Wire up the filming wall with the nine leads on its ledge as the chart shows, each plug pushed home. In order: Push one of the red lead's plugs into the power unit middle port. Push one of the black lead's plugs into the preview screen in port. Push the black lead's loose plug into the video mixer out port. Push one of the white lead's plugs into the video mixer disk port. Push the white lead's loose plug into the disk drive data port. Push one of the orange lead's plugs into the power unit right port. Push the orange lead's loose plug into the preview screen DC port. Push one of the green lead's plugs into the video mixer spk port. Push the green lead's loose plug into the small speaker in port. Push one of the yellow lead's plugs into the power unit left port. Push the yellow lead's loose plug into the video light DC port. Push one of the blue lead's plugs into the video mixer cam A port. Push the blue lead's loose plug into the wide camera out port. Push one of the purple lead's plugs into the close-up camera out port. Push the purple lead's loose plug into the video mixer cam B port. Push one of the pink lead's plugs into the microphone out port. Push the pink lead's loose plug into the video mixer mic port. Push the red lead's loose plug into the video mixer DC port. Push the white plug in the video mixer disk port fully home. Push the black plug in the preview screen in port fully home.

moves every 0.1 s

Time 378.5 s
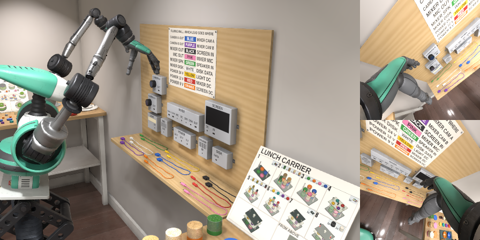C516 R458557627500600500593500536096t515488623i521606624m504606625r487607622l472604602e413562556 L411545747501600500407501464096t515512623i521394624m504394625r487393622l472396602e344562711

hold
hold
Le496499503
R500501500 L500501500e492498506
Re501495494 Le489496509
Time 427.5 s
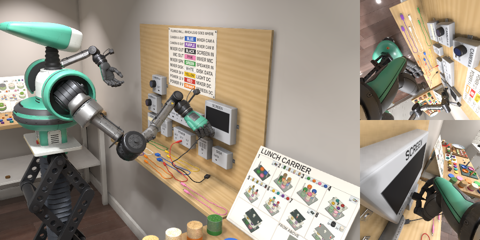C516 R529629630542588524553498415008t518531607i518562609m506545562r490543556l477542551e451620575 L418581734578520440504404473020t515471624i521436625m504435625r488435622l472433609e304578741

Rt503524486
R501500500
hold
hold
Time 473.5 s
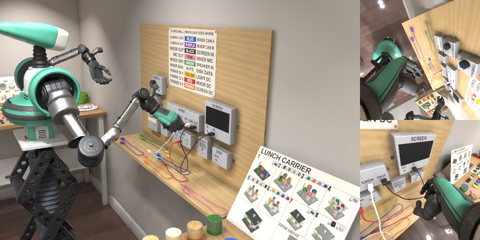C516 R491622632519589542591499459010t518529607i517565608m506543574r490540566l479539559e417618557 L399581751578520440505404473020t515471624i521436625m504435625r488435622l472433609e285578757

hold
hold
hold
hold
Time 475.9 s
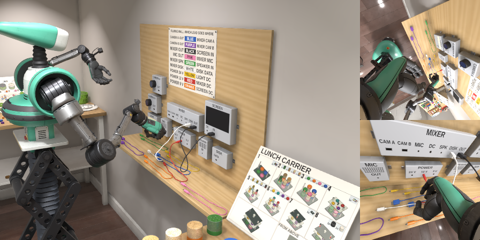C516 R466650689501590543600499500010t518529607i517565608m506543574r490540566l479539559e419633590 L399581749578520440505404473020t515471624i521436625m504435625r488435622l472433609e285578756

R483522544500491500500e498503529
R483522544500491500500e497502530
R483522544500491500500e496501531
R484523541500491500500e496500530
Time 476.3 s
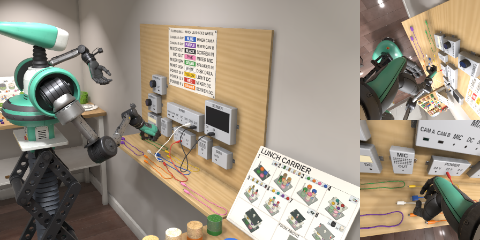C516 R457661710494591541599499515010t518529607i517565608m506543574r490540566l479539559e417633603 L400581749578520440505404473020t515471624i521436625m504435625r488435622l472433609e285578756

R487526536500492500500e496499526
R493529526500493500500
R498531515500493500500
R502530506500494500500
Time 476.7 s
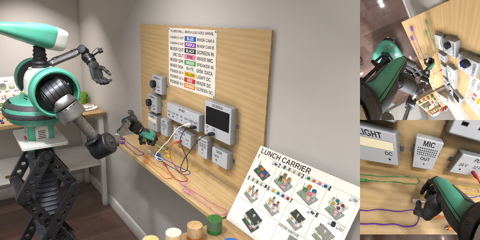C516 R453671721490591540597500525010t518529607i517565608m506543574r490540566l479539559e416633612 L399582749578520440505404473020t515471624i521436625m504435625r488435622l472433609e285578756

R504526502500495500500
R503516500
hold
hold
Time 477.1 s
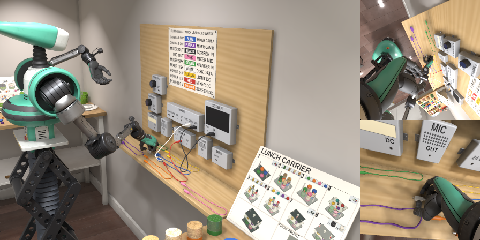C516 R453680723488591539595500531010t518529607i517565608m506543574r490540566l479539559e415633613 L400581749578520440505404473020t515471624i521436625m504435625r488435622l472433609e285578756

hold
R501500499
hold
R501500498
R501500498
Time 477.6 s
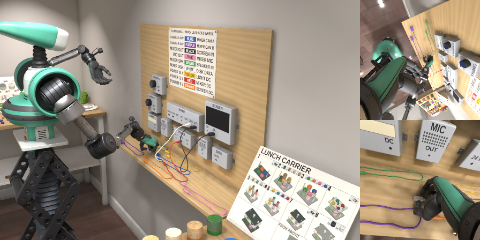C516 R453680722488591539595500531010t518529607i517565608m506543574r490540566l479539559e415633612 L400582749578520440504404473020t515471624i521436625m504435625r488435622l472433609e285578756

hold
hold
R502506500500499501500
R504513501500497501500
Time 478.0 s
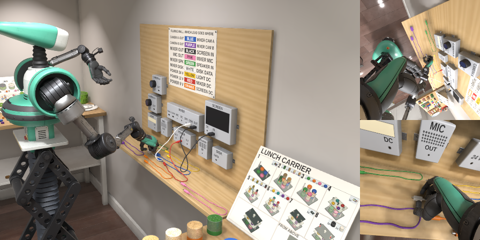C516 R454681722487591539595500531010t518529607i517565608m506543574r490540566l479539559e415633612 L399581749578520440504404473020t515471624i521436625m504435625r488435622l472433609e285578756

R503513501
R501510500
R499508499
hold
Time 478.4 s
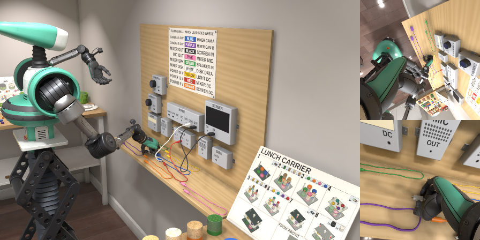C516 R455684722487591539594499533010t518529607i517565608m506543574r490540565l479539559e415633613 L399581749578520440504404473020t515471624i521436625m504435625r488435622l472433609e285578756

Rr500501501
hold
hold
R499500499
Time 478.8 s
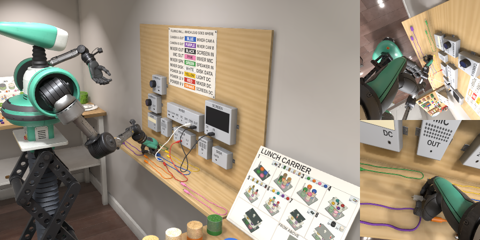C516 R455684722488592538594499533010t518529607i517565608m506543574r490540565l479539559e415633613 L399581749578520440504404473020t515471624i521436625m504435625r488435622l472433609e285578756

R499495499r500501502
R500494500
Rr499500500
Rr500500499
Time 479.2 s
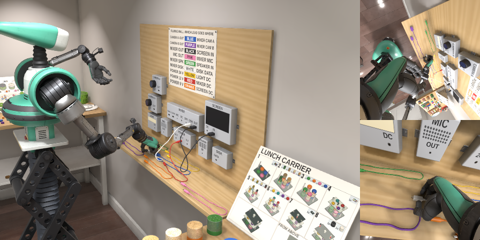C516 R455683722486591538594500533010t518529606i517565608m506543574r490541567l479539559e415633613 L400582749578520440505404473020t515471624i521436625m504435625r488435622l472433609e285578756

hold
R500499500
hold
hold
R500499501
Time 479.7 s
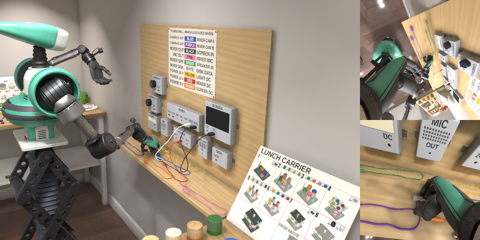C516 R454682722486591539594500533010t518529606i517565608m506543574r490541566l478539559e415633612 L400582749578520440505404473020t515471624i521436625m504435625r488435622l472433609e285578756

hold
R499499500
hold
hold
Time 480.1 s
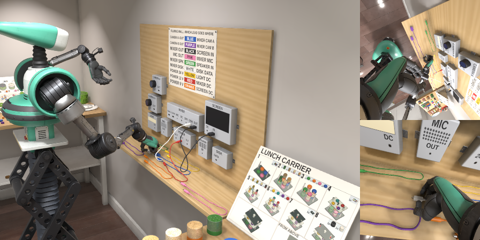C516 R454682722486591539594500533010t518529606i517565608m506543574r490541566l478539559e415633613 L399581749578520440504404473020t515471624i521436625m504435625r488435622l472433609e285578756

R501501499498497499500
R501501499496495499500
R501500499496494499500
R500501499496493499500
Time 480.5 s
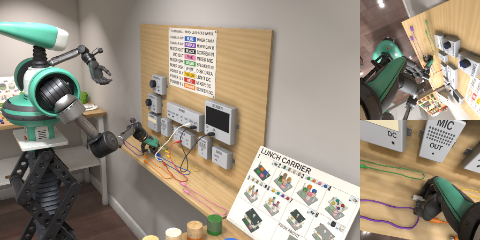C516 R454682722485593534592501539010t518529606i517565608m506543574r490541566l478539559e417632613 L399581749578520440504404473020t515471624i521436625m504435625r488435622l472433609e285578756

R501501499496493498500
R501501499497493498500
R500501499497494498500
R500502499497494498500e507494500
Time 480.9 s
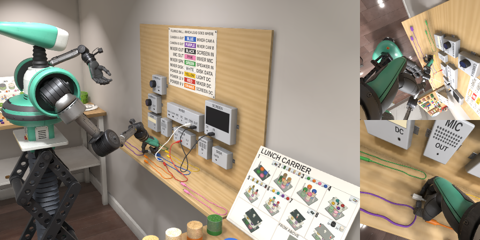C516 R455683721485595527588500548010t518529606i517565608m506543574r490541566l478539559e419630613 L400581749578520440504404473020t515471624i521436625m504435625r488435622l472433609e285578756

R500505500498496499500
R501508500499498500500
R500507500
hold
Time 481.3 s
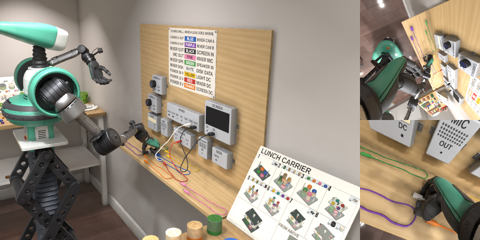C516 R455685721485596525586500551010t518529606i517565608m506543574r490541566l478539559e420629614 L399581749578520440504404473020t515471624i521436625m504435625r488435622l472433609e285578756

hold
Rr500499500
Rt500503500i501497500
Rt500505500i501495500
R499504500i501495500
Ri500495500r500501500
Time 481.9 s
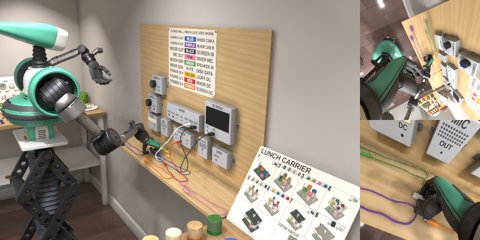C516 R455685721485596525586500551004t518533607i518560608m506543574r490540566l478539559e420629614 L399581749578520440504404473020t515471624i521436625m504435625r488435622l472433609e285578756

Rt500502500i500495500
Ri500497500
Rt500503498i501494497m500500499
R499504499500500501500t501513492i503486491m500500497r500500498l500500498
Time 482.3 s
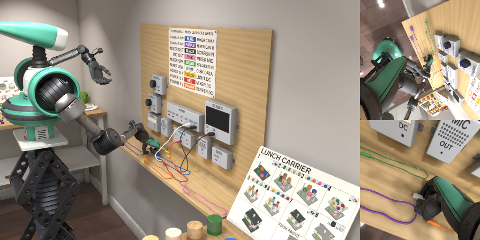C516 R455685721485596525586500551001t518534606i518557608m507543574r490540566l478539559e420629614 L399581749578520440504404473020t515471624i521436625m504435625r488435622l472433609e285578756

Rt503521487i505479485r500500497l501500497
Rt503523485i505478483m500500497
Rt503524485i505477483m500500497r500500497l501501497
Rm500500497r500500497
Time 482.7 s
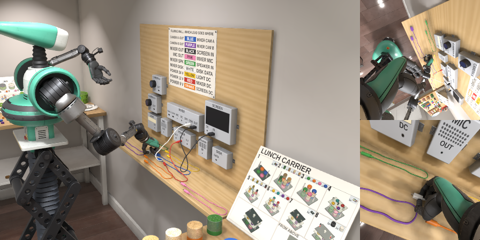C516 R455685721485596525586500551001t518535606i519557608m507543570r490540562l479540556e420629614 L399581749578520440504404473020t515471624i521436625m504435625r488435622l472433609e285578756

Rm500500497l500500498
Rt503523484m500500497r500500497l500500498
hold
Rm500500497r500501497l500501498
R500502499
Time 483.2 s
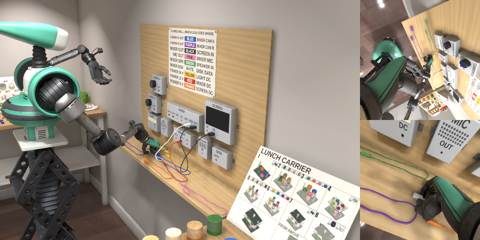C516 R455685721485596525586500551001t518535606i519557608m507544565r490541558l479541553e420629614 L399581749578520440504404473020t515471624i521436625m504435625r488435622l472433609e285578756

R500494499
R500484499m500501498r500501498l500501499
R500473500t503522485i505478483
R500470500t502518489i504482487m500501498l500501498
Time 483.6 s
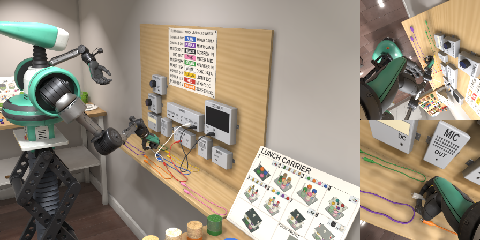C516 R455678721485596525586500551001t518535607i519557609m507544563r490542556l478542551e421628613 L400582749578520440505404473020t515471624i521436625m504435625r488435622l472433609e285578756

R500480500t501513492i503485490m500501498r499501498
Rt501511493i503488492r499501499
Rr499502500
Rt501511494m500500501r500501500
hold
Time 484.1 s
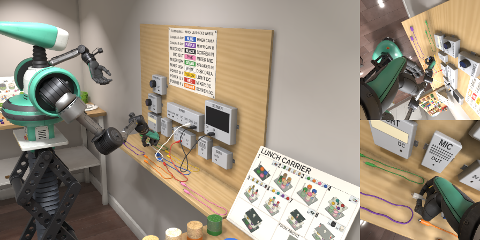C516 R455674721485596525586500551002t518534606i518557609m507545561r490543555l478542550e422628612 L399581749578520440504404473020t515471624i521436625m504435625r488435622l472433609e285578756

R499499500
R498495499500501502500
R496487498499504505500
R495480497499507508500
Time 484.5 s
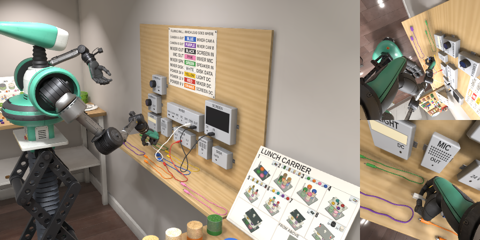C516 R454673721483595525587502550002t518534606i518557609m507545562r490543555l478542550e423628613 L399581749578520440504404473020t515471624i521436625m504435625r488435622l472433609e285578756

R494478497499507510500t501513493i503487492l500500501
R494478497499507510500t501515492i503485490r500500501
R495478497499507509500t502517490i504483488
R495478496500508509500t502520488i504481486
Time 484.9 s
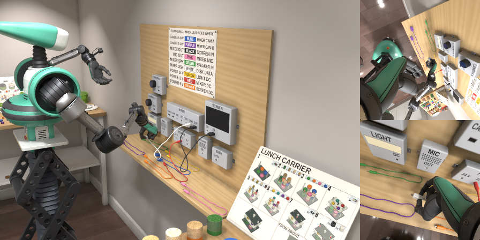C516 R451663719472592526591516539002t518534606i519557609m507545562r490543556l478542551e423627614 L399581749578520440504404473020t515471624i521436625m504435625r488435622l472433609e285578756

R494478496500508510500t501516491i503484489r500500499e504496502
R494479497500507510500t501512494i502487492
R494478497500507509500t501514493i502486491e505495503
R494479497501508509500t501513493e508493500
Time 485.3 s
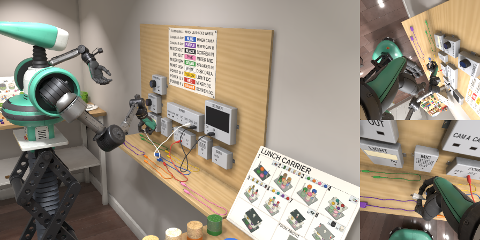C516 R449655718464588530591527530001t518535606i521556609m507545562r490543555l478542551e424625615 L399582749578520440504404473020t515471624i521436625m504435625r488435622l472433609e285578756

R495479496501508509500t501511494i499488492e509492499
R495479496501507510500e505494501
R494478497501507509500e504495502
R494479497501508509500t502512494e507492500
